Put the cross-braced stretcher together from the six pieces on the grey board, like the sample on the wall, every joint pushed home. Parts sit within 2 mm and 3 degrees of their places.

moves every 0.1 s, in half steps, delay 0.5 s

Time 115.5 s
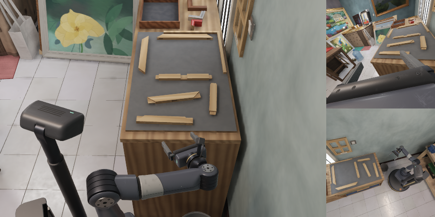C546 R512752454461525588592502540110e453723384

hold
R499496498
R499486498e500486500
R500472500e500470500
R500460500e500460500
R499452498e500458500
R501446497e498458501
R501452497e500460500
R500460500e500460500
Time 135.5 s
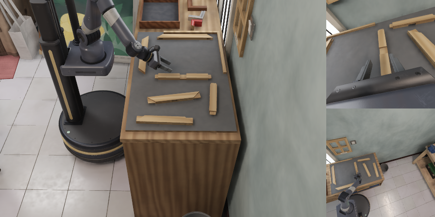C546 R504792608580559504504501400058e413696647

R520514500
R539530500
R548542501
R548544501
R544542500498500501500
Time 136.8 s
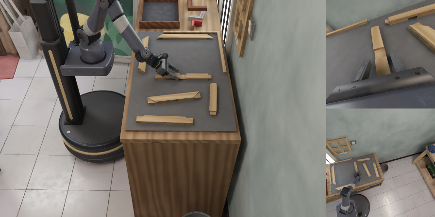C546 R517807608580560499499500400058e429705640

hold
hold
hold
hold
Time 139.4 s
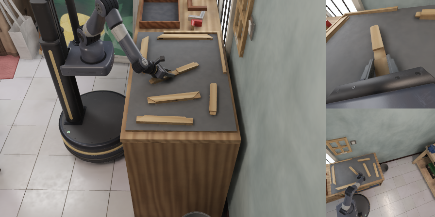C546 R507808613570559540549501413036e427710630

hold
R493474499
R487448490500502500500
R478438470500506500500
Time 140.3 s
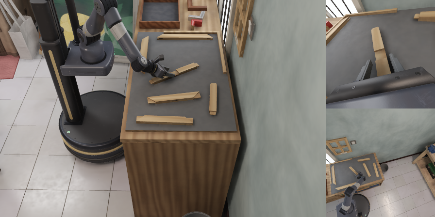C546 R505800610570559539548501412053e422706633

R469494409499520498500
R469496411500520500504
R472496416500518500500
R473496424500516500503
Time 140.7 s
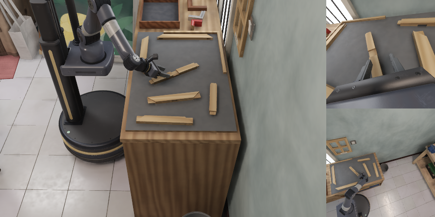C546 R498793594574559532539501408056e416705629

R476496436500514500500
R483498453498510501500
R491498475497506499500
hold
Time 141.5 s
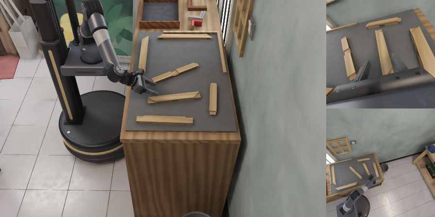C546 R487792562580559513516500401063e410710619

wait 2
R518516505
R537532510
R549542511
R548546509
R541544508
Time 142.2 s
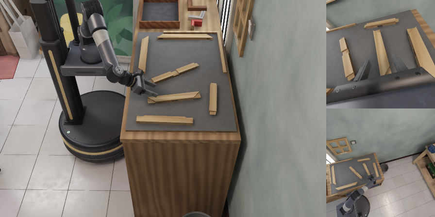C546 R486792561580559512515500401063e410710619

R534536507502500499500
R527528506
R519520503500500500500
R510510502
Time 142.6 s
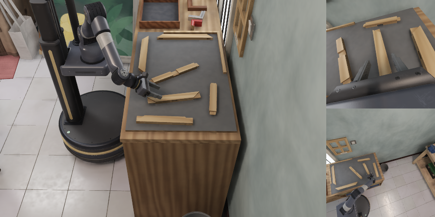C546 R495799563580559512515500401063e416715616

hold
R499500503
R499500503500500500464
hold
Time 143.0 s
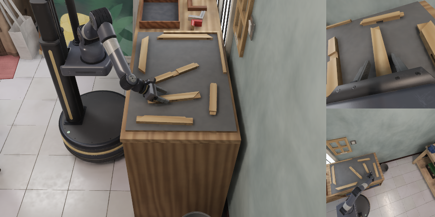C546 R502807564580559513515501401063e421719614

hold
hold
hold
hold
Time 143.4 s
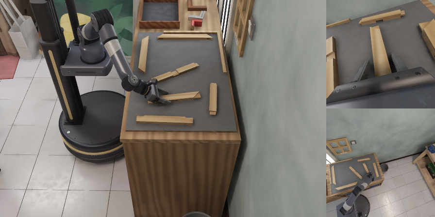C546 R503808564580559513515501401061e421720614

hold
hold
R499470503
R501444508500502500500
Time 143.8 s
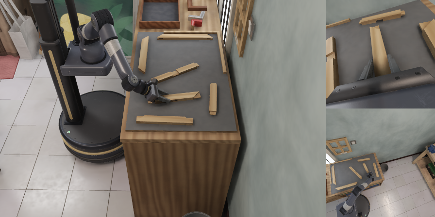C546 R503808564580559513515501401040e421720614

R516436530499512498500
R530446552500522500500
R540462565500528500500
R542478571500530500500
R540490572500530500500
R540494572500530500500
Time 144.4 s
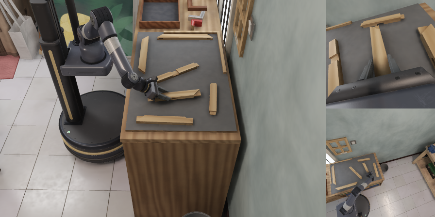C546 R503801566580559511513501401040e420714619

R539498568501530502500
R539500568501528502500
R539500568501528502500
R535500565501528502500
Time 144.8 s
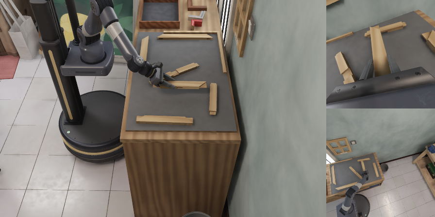C546 R512794580580559494492501400040e421704635

R535500565500528500500
R535500565500530500500
R536498567499530498500
R536498567497528499500
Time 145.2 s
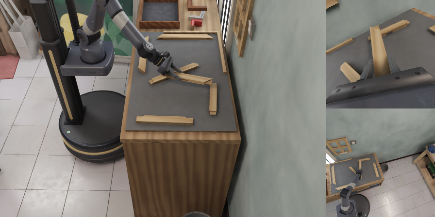C546 R521794595576560476469501405040e425701647

R536498567497528499500
R537500569498530496500
R537502569498530496500
R537504569499530498500
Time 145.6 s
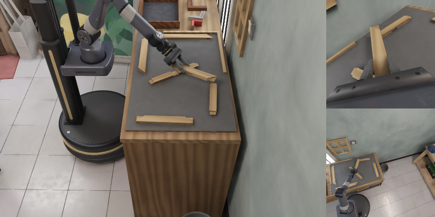C546 R531794612567561457446500416040e431702657

R536510572500530500500
R535518570500528500500
R529532555499522498500
R520544539499518498500
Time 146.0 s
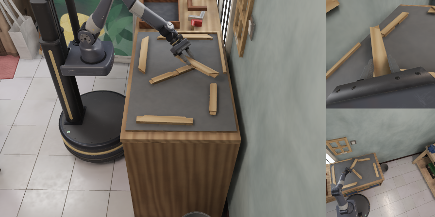C546 R538795625558559444431500428040e440706668

R509546520500510500500
R503540507
R499524498
hold
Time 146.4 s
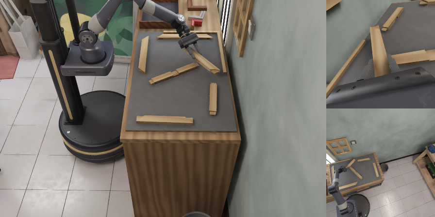C546 R546798640544559432416499445040e451716678

R497502497
hold
hold
R496502495
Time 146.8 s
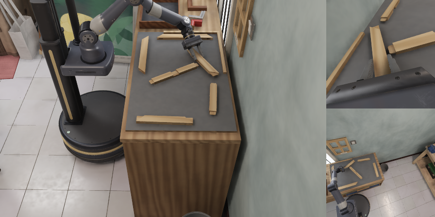C546 R548808644540559429413499451040e457723680

R493502494
R487502490
R484502488
R481502487
R482502488
R482502488
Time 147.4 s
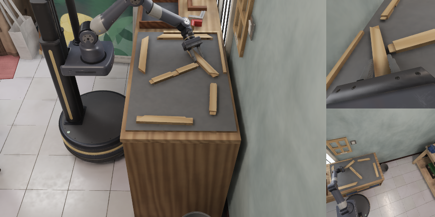C546 R548808644540558429413499450040e456722680

R482502488
R483502490
R486502493
R491502495
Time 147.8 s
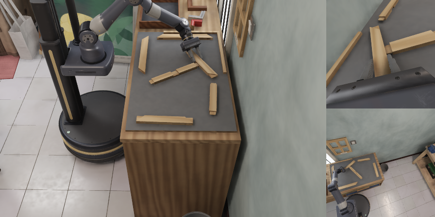C546 R545808642540558429413499450040e455720679

R494502496501502502516
hold
hold
hold
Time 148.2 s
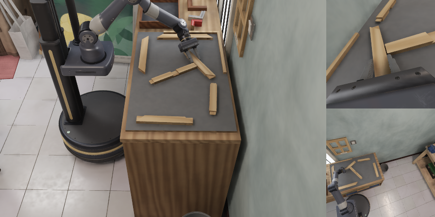C546 R542808641540558429413499450040e454719678

hold
hold
hold
hold
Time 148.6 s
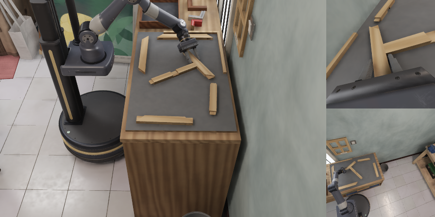C546 R542809640539559429413499451056e454719678

R497496497
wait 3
R495472502
R493444503
R499438474502502499500
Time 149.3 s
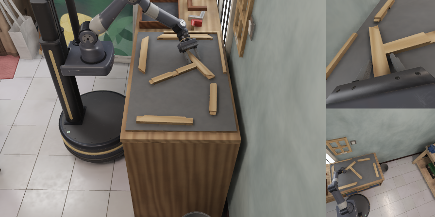C546 R541808640539559429413499451056e453718678

R513448440502504499500
R520466412500506500500
R525484404500508500503
R525496399500508500500
R526500397499506498504
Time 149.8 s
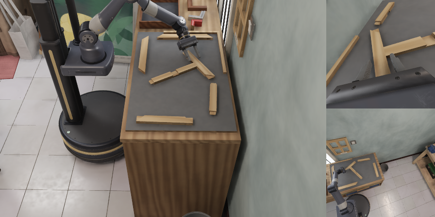C546 R541801640539559429413499451056e449714677

R526502401499506498500
R526504401500506500500
R525504404500506500500
R523502404499506498503
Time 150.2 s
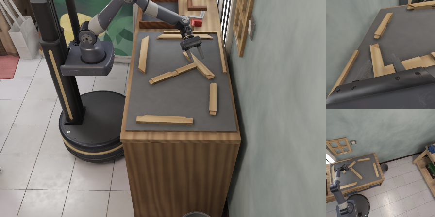C546 R546795621535560428410499456059e452717667

R521500419499506498500
R518500433500504500500
R514500448500504500500
R507500462
